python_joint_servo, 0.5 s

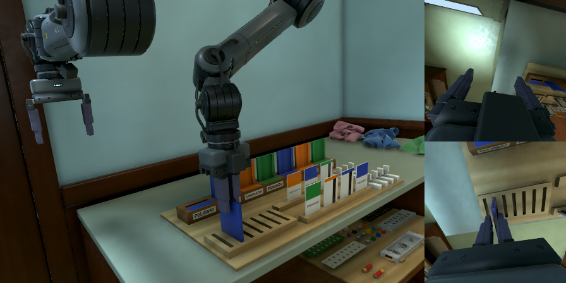R joints 45 2 -109 74 -57 -37 -21, 253 37 96, 0 0 -100, 0 -100 0, 15. L joints 16 1 3 83 2 -100 -5, 526 277 259, 0 0 -100, 0 -100 0, 94. Torso joints 692. Base. Camera -225 380 349, 82 -54 -20, -56 -82 -9
right.servo_j([0.792, 0.027, -1.900, 1.288, -0.993, -0.650, -0.372])
right.gripper.move(0.015)
left.servo_j([0.285, 0.021, 0.047, 1.454, 0.043, -1.740, -0.094])
left.gripper.move(0.094)
torso.move(0.692)
base.move(0.000, 0.000, 0.000)

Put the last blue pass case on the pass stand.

right.gripper.move(0.000)
